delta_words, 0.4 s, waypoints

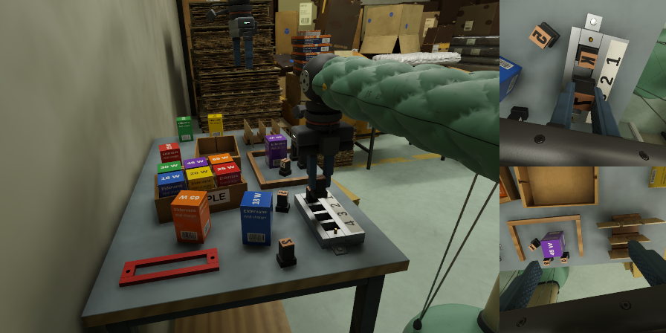R -23 70 912, 0 100 0, -31 0 95, 110. L 134 282 528, 1 100 0, 99 -1 17, 21. Camera 372, -2 41 91, 100 5 0

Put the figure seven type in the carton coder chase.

R right 0 tipaway 0 L down 24 tipaway 0 close 20
